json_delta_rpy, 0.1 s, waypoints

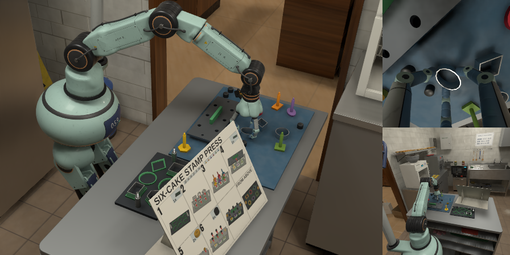R 625 8 30, 0 0 -100, 97 24 0, 42, tips 0 -29 146, 25 14 146, -26 14 146. Base. Camera 869 -1511 1211, -23 76 -61, 95 30 2

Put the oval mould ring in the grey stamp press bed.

{"arm": {"position": {"x": -1.1, "y": -2.0, "z": 14.0}, "rotation": {"roll": 0.0, "pitch": -0.4, "yaw": 0.4}, "grip": 0.20, "thumb": {"thumb_x": 0.0, "thumb_y": 7.4, "thumb_z": -2.4}, "index": {"index_x": -10.9, "index_y": -6.4, "index_z": -4.4}, "middle": {"middle_x": 10.1, "middle_y": -5.1, "middle_z": -3.3}}, "base": {"forward": 0.1, "left": 0.2, "turn_left": 0.0}}
